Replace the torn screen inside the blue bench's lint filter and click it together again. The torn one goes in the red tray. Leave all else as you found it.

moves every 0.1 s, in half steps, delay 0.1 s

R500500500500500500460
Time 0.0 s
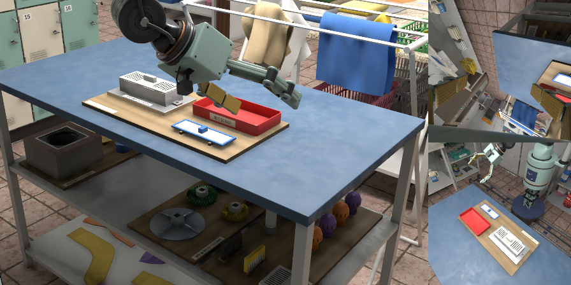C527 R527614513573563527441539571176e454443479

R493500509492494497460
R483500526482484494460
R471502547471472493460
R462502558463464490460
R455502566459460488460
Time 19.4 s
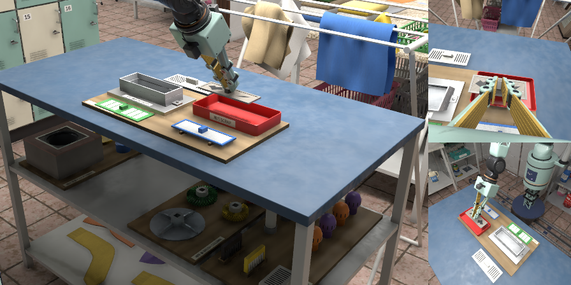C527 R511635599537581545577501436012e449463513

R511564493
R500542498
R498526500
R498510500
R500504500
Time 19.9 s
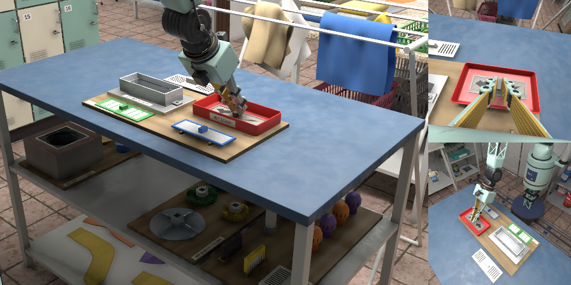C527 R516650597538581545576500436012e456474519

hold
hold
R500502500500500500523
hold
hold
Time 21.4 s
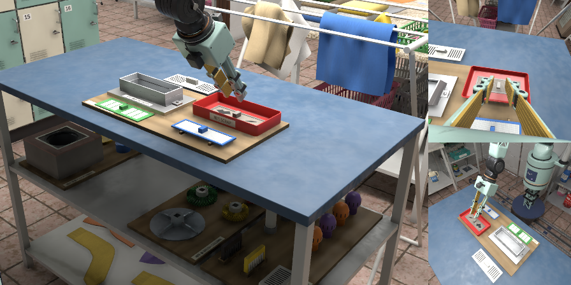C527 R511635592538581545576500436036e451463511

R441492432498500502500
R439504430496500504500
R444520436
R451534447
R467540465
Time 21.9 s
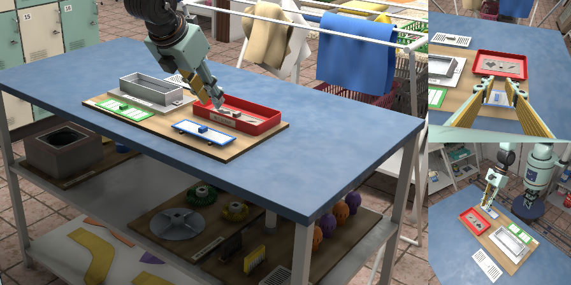C527 R496635574537582544577500436036e444454505

R484538482
R495526493
R498508498498500502500
hold
hold
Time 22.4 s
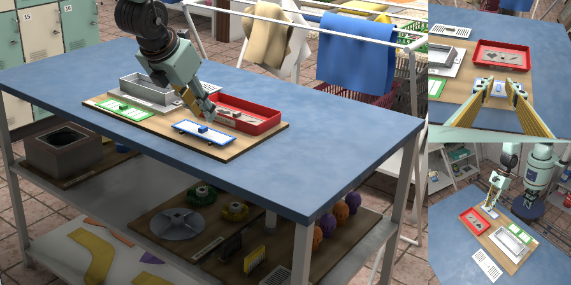C527 R492641570536582543576500436036e445458508

R502520500
R502536500
R502540500
R498524498
R498512500
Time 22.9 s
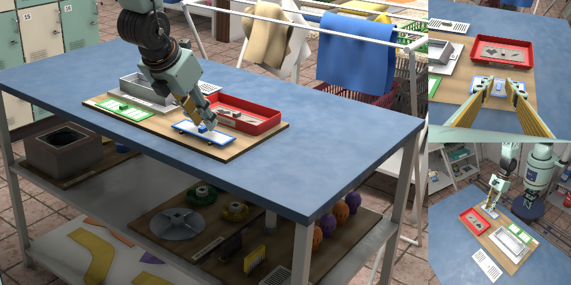C527 R493648570536583543576500436036e448462512

hold
hold
hold
R500500500500500500464
hold
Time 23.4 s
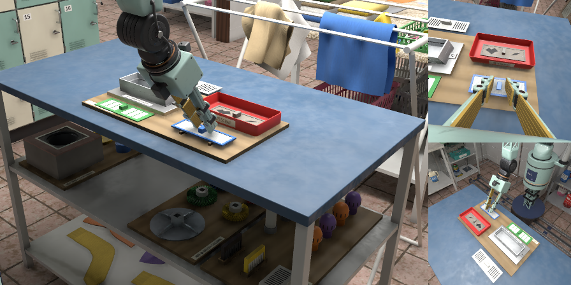C527 R493649571536583543576500436036e449464513

hold
hold
hold
hold
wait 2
R500476500
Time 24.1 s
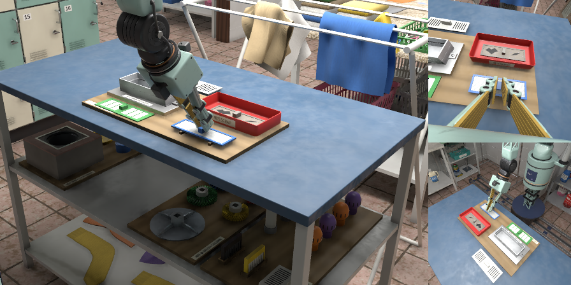C527 R492649570536583543576500436012e449464513

R498448504
R488424515498500502500
R480418534
R464432557500500498500
R448454577502500496500
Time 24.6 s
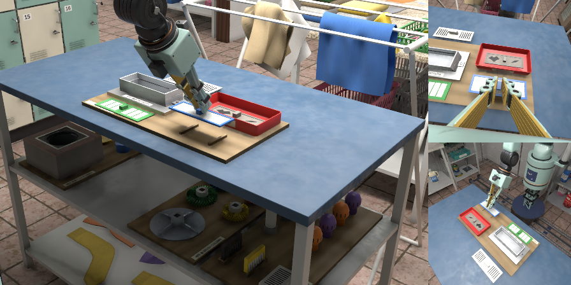C527 R490635574536583542576500436012e440453505

R441482591503500494500
R438494592505500494500
R440498595507500495500
R440500595506498497500
R440498595506498497500
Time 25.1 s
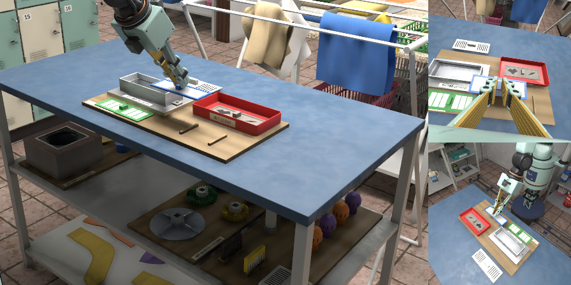C527 R475629597539581543576498435012e423453514

R440498593506498497500
R440500593505498494500
R443502591505498494500
R450512581
R461520564
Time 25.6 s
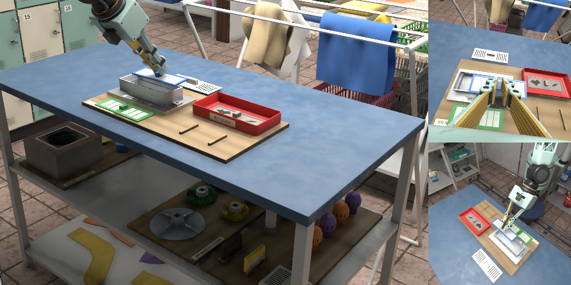C527 R460629620542579545576497435012e410460526

R476524540
R490524521
hold
R500506500502500500500
R500500498
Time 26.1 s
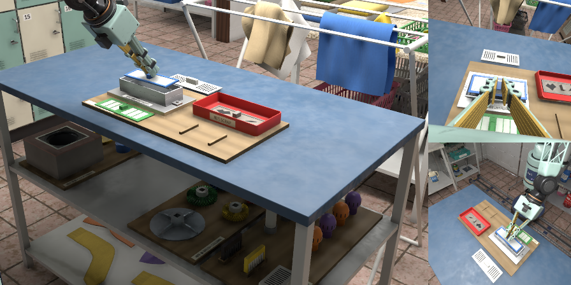C527 R452635632543578546576497435012e406467534

hold
hold
hold
hold
R500508500
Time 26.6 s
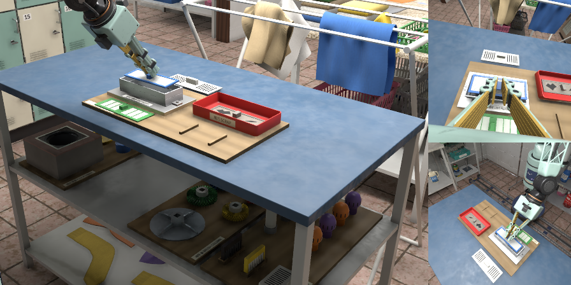C527 R452635632543577547576497435012e405467534

R500516500
R500520500
R500518498
R498518500
R496518500
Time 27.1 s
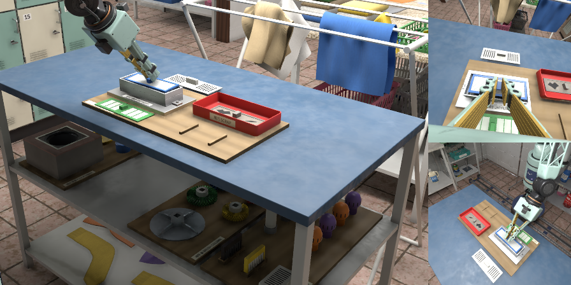C527 R452638632543577547576497435012e406470536

R496514500
R496512500
R498514500500498502500
R500516500498498504500
R504516500495500510500
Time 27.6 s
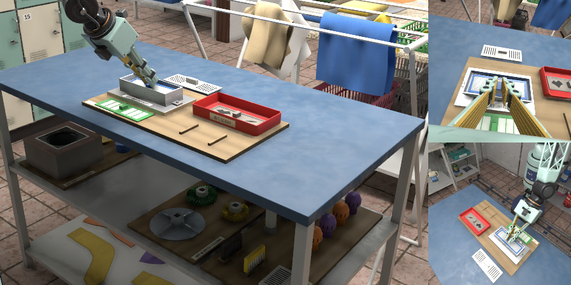C527 R451643632542577547576497436012e406473538

R504514502495500512500
R504512502495500510500
R502508502497500506500
R500506500
hold
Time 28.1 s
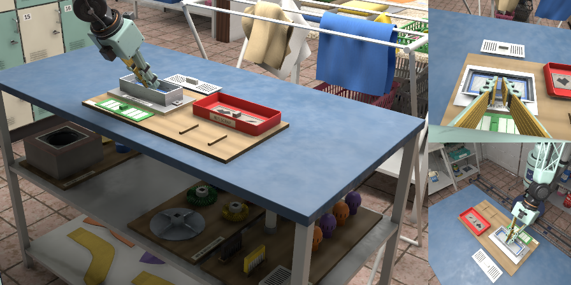C527 R452646633536582544576500435012e409474539

hold
hold
R502500502500500502523
hold
R500500500
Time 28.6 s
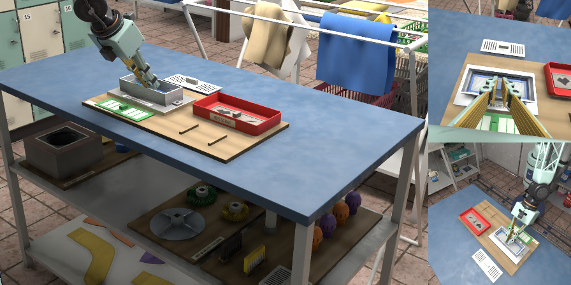C527 R452647633536583543576500436014e410474539

R498500500
hold
hold
R500484500
R500458500
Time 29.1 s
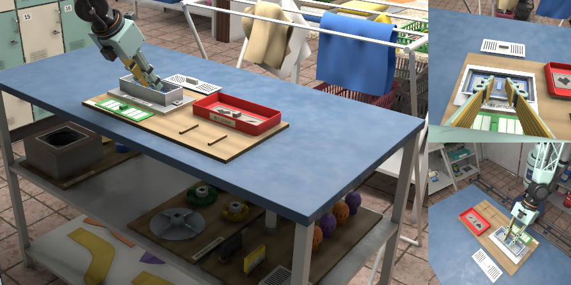C527 R452647633536583543576501436036e410474539

R489438487
R471438465
R453456445500500498500
R443480432
R441510430
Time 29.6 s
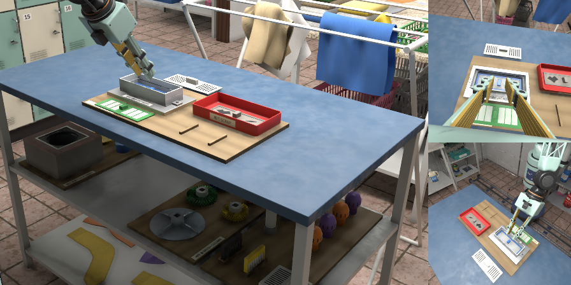C527 R446633626536582544577501436036e405462529

R448536435
R463552452
R481552474
R493538489
R498520496
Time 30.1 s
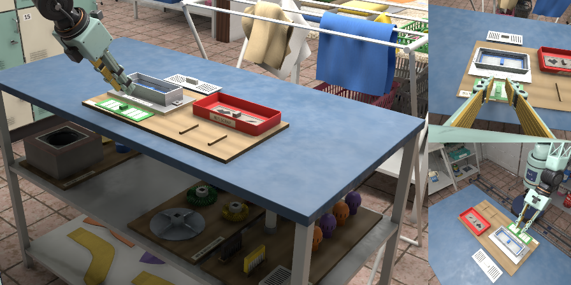C527 R434640612537582545577501436036e398463530

hold
hold
hold
R500520500
R500538500
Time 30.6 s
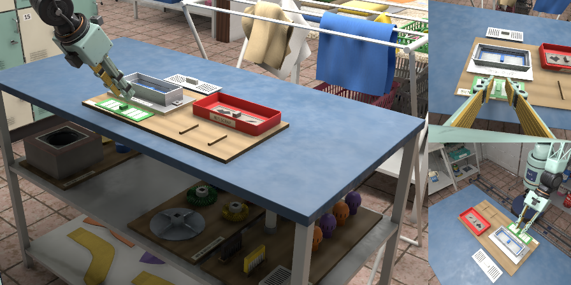C527 R434644611536582544577500436036e398464532

R502538500
R500524498
R500510500
R500506500
hold
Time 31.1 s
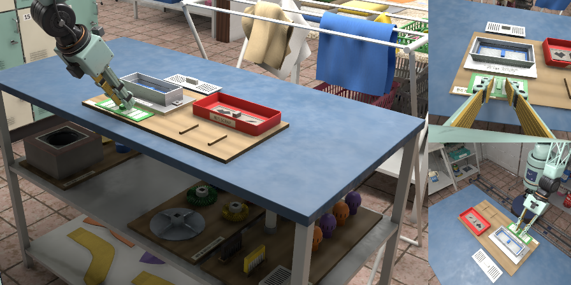C527 R434651611536582544577500436036e399470537

hold
R500500500500500500464
hold
hold
hold
hold
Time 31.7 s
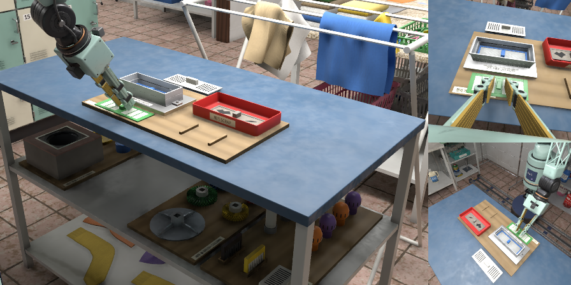C527 R434651611536582544577500436027e399470537

hold
hold
hold
R500478500
R500454502
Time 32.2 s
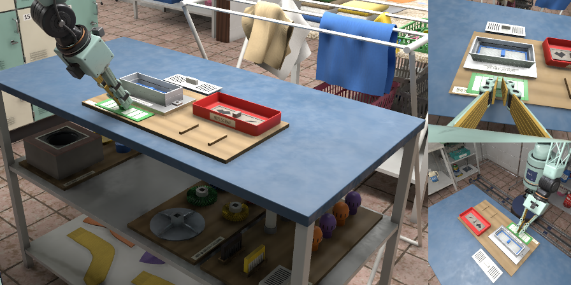C527 R434651611536582544577500436012e399470537

R504430504500500498500
R511422513
R527424529502502496500
R541436548503502494500
R554464564505500492500
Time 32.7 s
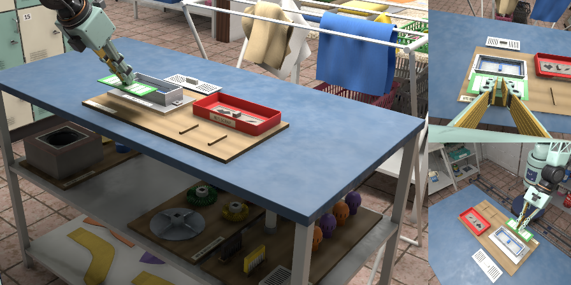C527 R438632616538581545576500435012e398458526

R559488568505500492500
R552510562507500493500
R539522548
R523524528
R511524513
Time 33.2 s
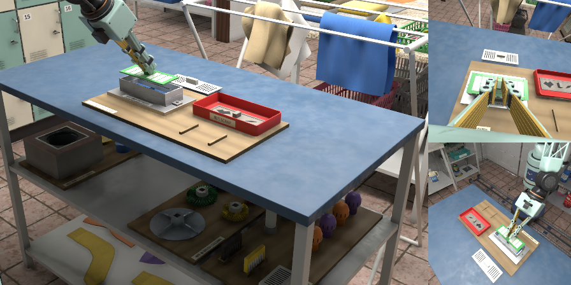C527 R450631630541579546576498435012e405464531

R502516502502498498500
hold
hold
hold
hold
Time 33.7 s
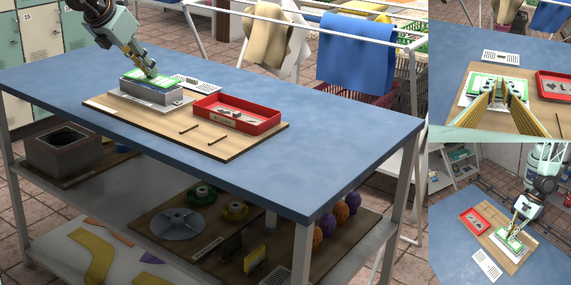C527 R452635632542578547577498436012e406467533

R498506502
R496512502
R496516500
R494514497
R496514500500500502500
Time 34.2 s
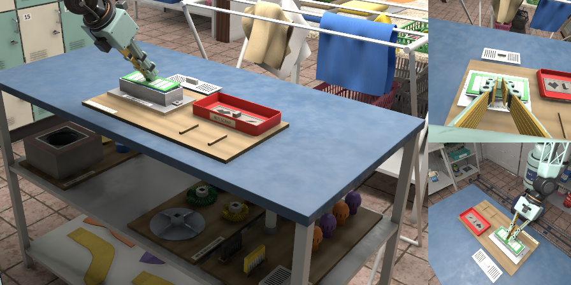C527 R451637632542578547576498435012e406468535

R500516502498500504500
R504516500495500508500
R504514500495500510500
R504512500495500508500
R502510502497500506500
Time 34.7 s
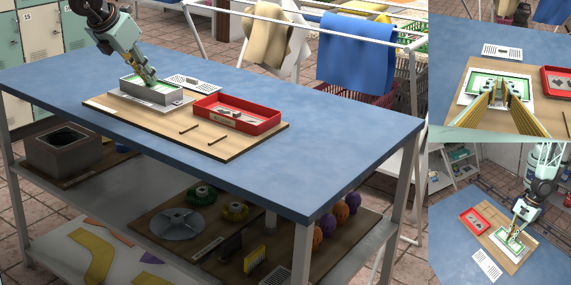C527 R451641632538581545576500435012e408470536

hold
hold
hold
R500500500500500500540
R502500500500500500540
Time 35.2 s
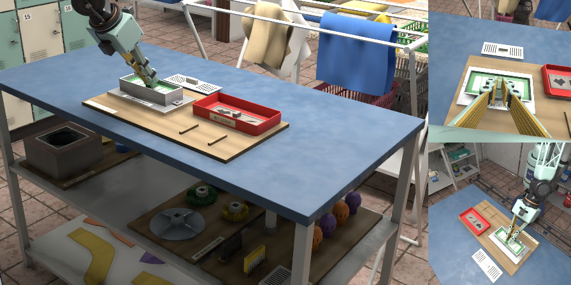C527 R451642632537582544576500435012e409471536

R502500500500500500540
R500500500500500500540
R500500500500500500532
hold
R500500500
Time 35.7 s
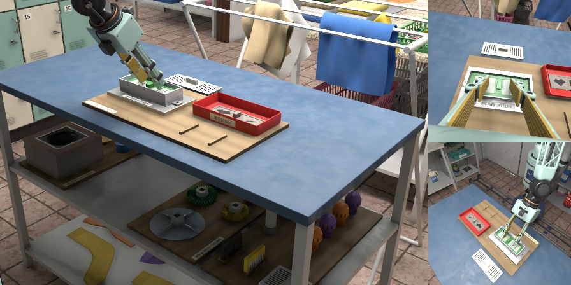C527 R451642632537582544576500435066e409471536

hold
R500496502
R504472504
R511450513
R532452537
R556474566500500500500
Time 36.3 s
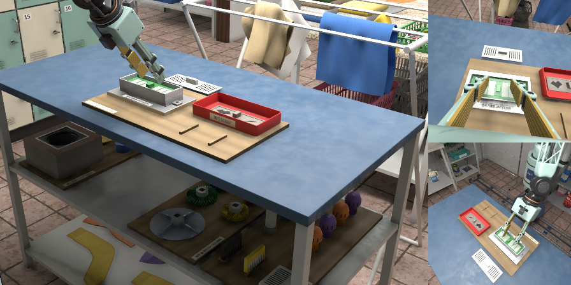C527 R452636634537582544576500435066e409468534

R568490579502500498500
R568494579
R568498583504500496500
R570504583
R567518577506500497500
